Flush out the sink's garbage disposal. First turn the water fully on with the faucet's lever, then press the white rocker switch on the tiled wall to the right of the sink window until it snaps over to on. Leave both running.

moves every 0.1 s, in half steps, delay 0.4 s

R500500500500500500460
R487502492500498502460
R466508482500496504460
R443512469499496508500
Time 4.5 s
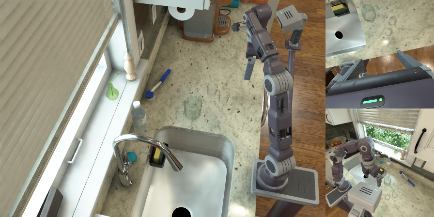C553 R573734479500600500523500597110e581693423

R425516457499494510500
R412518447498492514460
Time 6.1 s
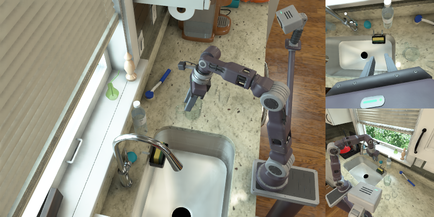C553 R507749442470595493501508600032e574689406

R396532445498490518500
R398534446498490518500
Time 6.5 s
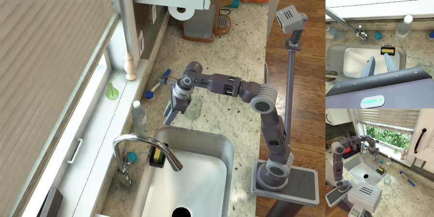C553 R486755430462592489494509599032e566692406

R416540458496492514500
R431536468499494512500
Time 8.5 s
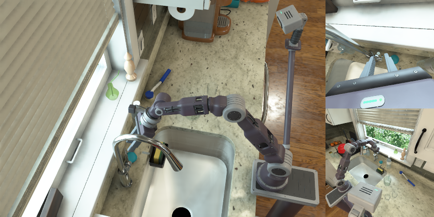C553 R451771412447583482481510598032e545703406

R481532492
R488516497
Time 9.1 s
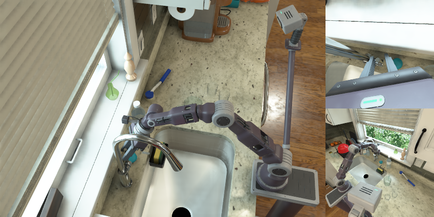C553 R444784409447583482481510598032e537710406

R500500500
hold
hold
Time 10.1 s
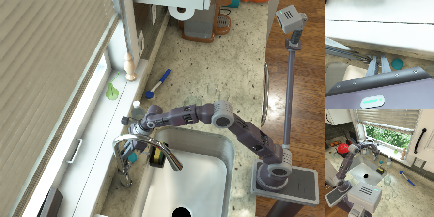C553 R444784409447583482481509598012e536711406

R522504499510500537500
R522508499510500535500
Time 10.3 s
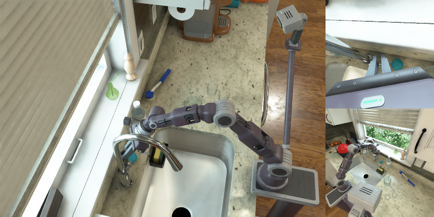C553 R444784409442580483480507598012e538709406

R522510499512500534500
R524512499512500536500
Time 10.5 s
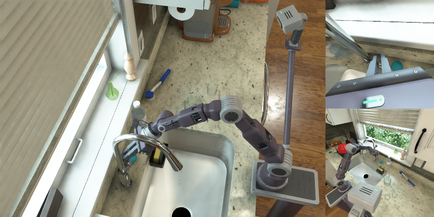C553 R446784408432572485480502598012e543705407

R522514499512498534500
R520516500512498534500
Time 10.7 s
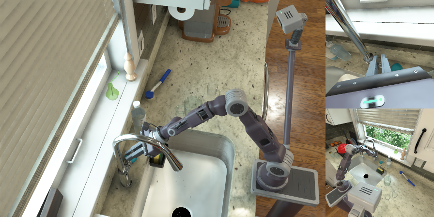C553 R448784408422561487480495598012e547703412

R518516500510500531500
R516516500509500529500
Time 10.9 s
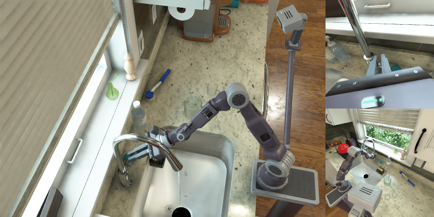C553 R451784407414549489482489598012e550705421

R512514501507500523500
R510512501506500517500
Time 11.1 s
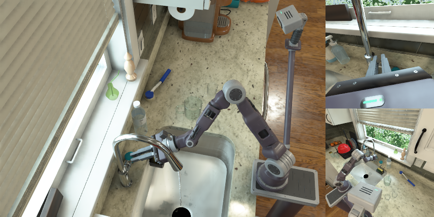C553 R453785406407537491483483597012e549710430

R506510503503502508500
hold
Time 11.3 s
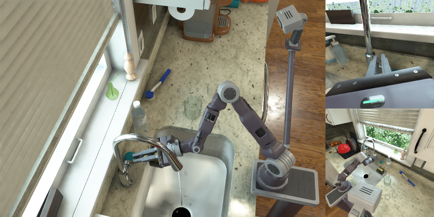C553 R455786406403524492486478596012e546717435

hold
hold
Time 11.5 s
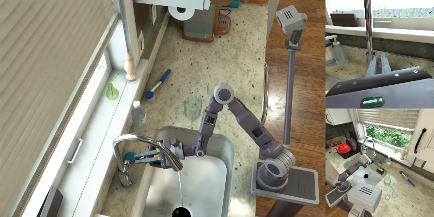C553 R456787406402517492488475596012e543724439

hold
hold
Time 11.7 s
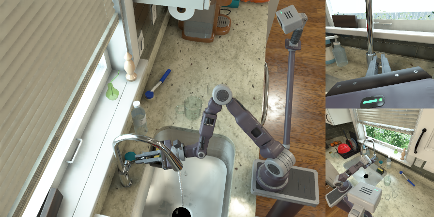C553 R456787406401513492488474596012e542726440

R500500500500500500500
hold
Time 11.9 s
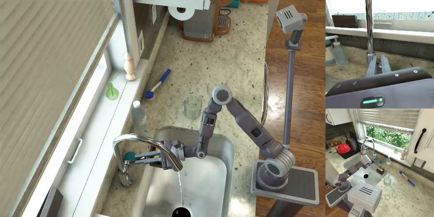C553 R456787406401513492488474596012e542726440

hold
hold
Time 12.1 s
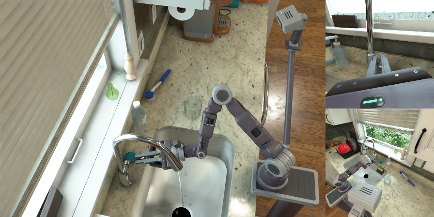C553 R456787406401513492488474596012e542726440

R500500500500500500520
hold
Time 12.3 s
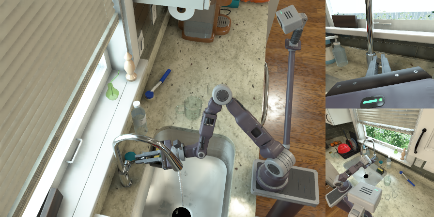C553 R456787406401513492488474596012e542726440

hold
hold
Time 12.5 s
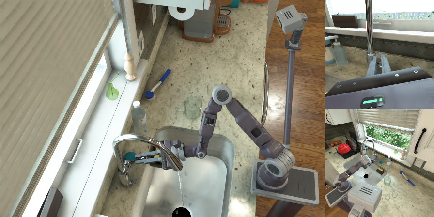C553 R456787406401513492488474596012e542726440

hold
hold
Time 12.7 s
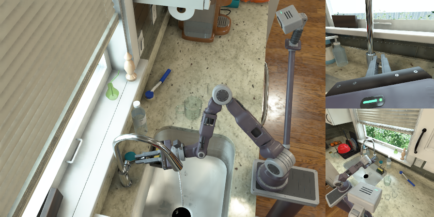C553 R456787406401513492488474596012e542726440

R500494500
R502478498502502500500
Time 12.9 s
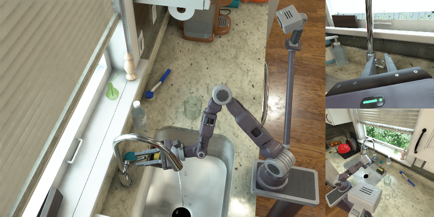C553 R456787406401513492488474596032e542726440

R504458502
R506436515500506500500
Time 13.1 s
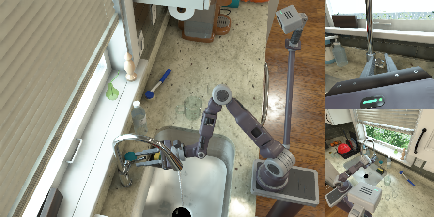C553 R456787406401513492488474596032e542726440

R510422535498512502500
R513422560496518502500
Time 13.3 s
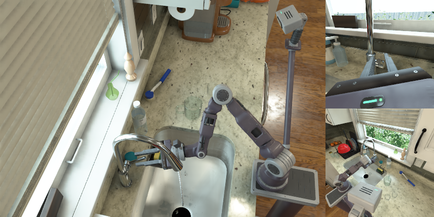C553 R456786406401513492488474596032e542726440

R517430581494520503468e565448492
R519442595494522503500e562462503
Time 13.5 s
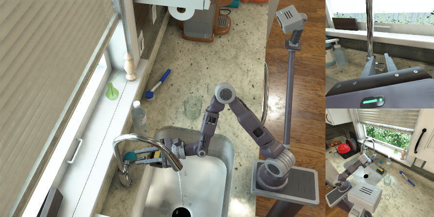C553 R457781406401513493490473596032e544722438

R520454603496522504500
R520462607496524504500
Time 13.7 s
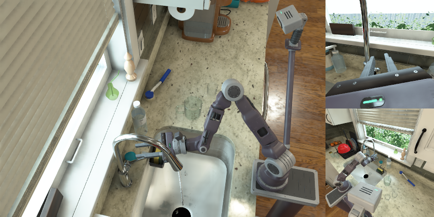C553 R458773410401513498494474596032e549714435

R519468611495524505500
R519476611494524503500
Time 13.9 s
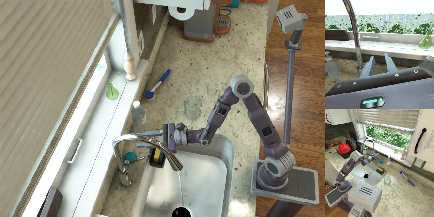C553 R460766419401512505502476597031e556708434

R517478613494522503500
R517482611494522503500e518496504
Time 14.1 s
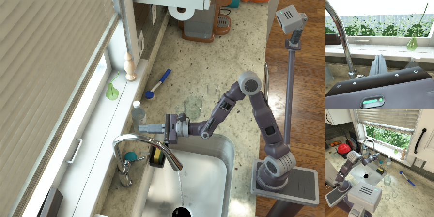C553 R462761430401512512509478597000e562705434

R519486613496524504500e506496497
R517488613496524504500e500498498
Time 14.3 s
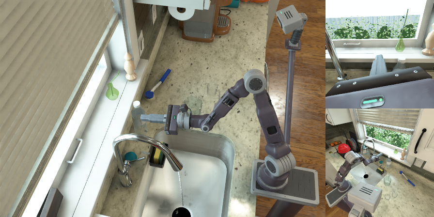C553 R464758442403510520518480596000e567703435

R517490613496524504500e498504504
R515492613494524503500e491506505
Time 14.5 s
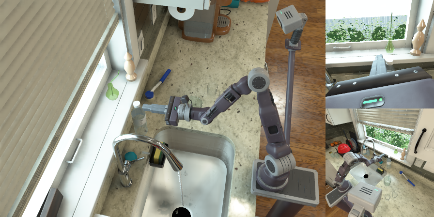C553 R465757450404510525523482596000e570703436

R515494613494524503500e489510509
R513496612494524503500e490516517
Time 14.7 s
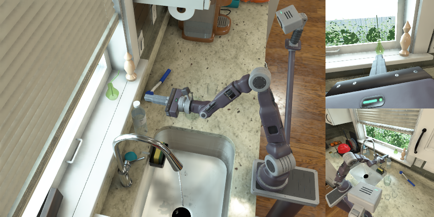C553 R467755465407510535533485593000e571702436

R513498614496524502500
R511498614496522502500
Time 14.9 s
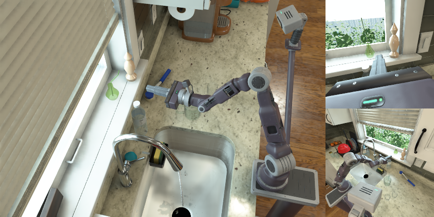C553 R469754477410509542541487590000e571703436

R509500614494522503500
R507502612494524503500
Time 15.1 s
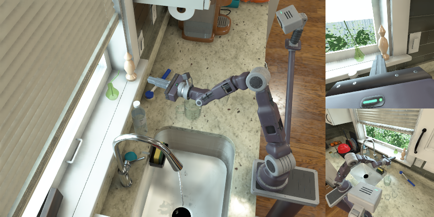C553 R471753489413509549548490587000e570704437

R505504611496524504500
R501504611496524502500
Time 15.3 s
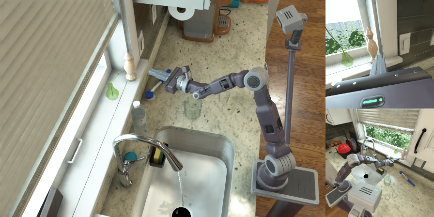C553 R472753501417510556555492583000e569706440

R497506608494522501500
R492506598494520501500
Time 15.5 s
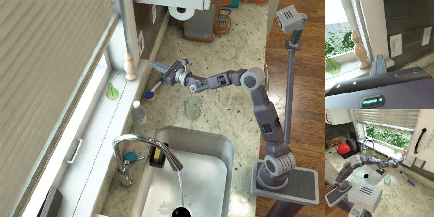C553 R473753513422510561561495579000e568709443

R488508583496518504500
R481506562
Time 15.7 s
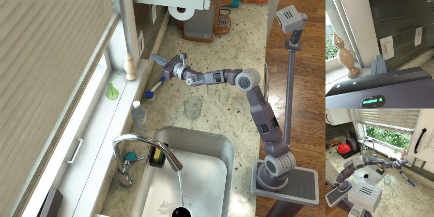C553 R473753525427510568568496574000e564713445

R479504540
R486502518
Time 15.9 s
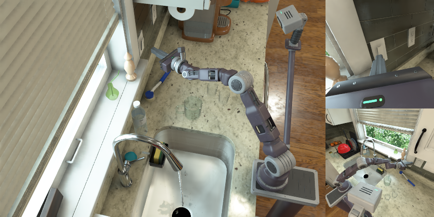C553 R473753536432512573573498568000e559718447

hold
hold
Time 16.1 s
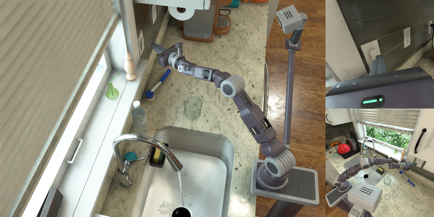C553 R472754545436512576577500564000e552724448

hold
R498500500
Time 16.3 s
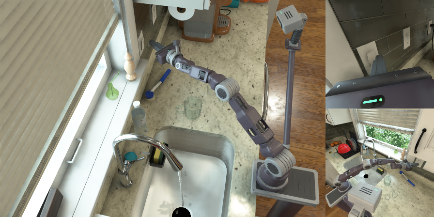C553 R471754548437512576577500564000e548730449

hold
R496502502
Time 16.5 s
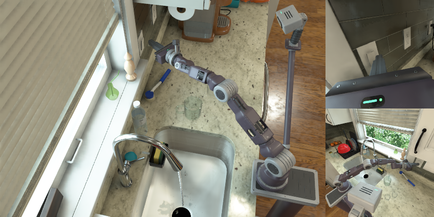C553 R470754548437512576577500564000e547731449

R485502504
R475502505500502500500
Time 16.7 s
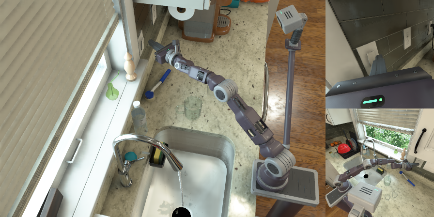C553 R470754548437512576577500564000e547731449

R471500505
R473498503500500500500
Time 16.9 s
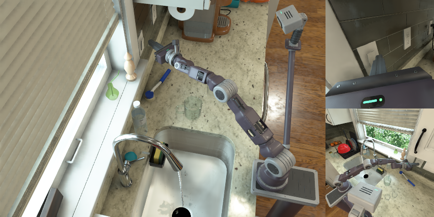C553 R470754548437512576577500564000e546731448

R479498504
R484498502
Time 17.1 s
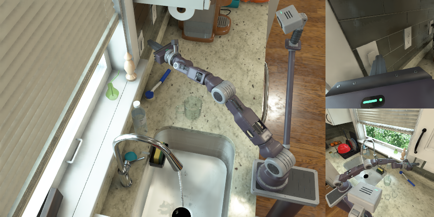C553 R468755549437512577577500564000e545733448

R486500502
R488500501
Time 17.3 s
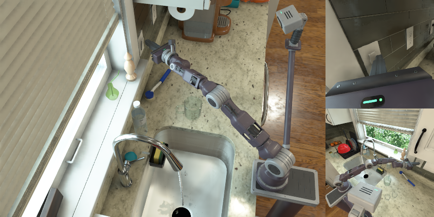C553 R465755550437512577577500563000e540738446

hold
hold
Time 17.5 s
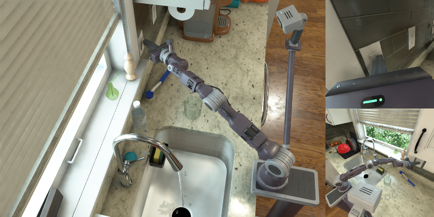C553 R463754550437512577577500563000e537742446

hold
hold
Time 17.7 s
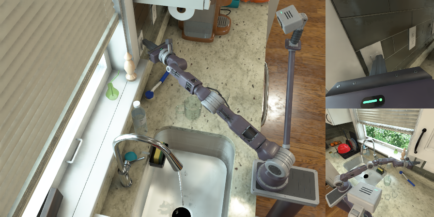C553 R462754550437513577578500563000e535746446

R511498491502500502540
R525498477502500502540
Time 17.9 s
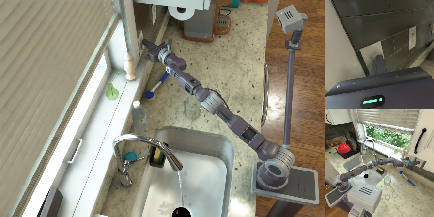C553 R462754550438513577578500563000e535747446

R535498458500500500540
R535492442500498498540
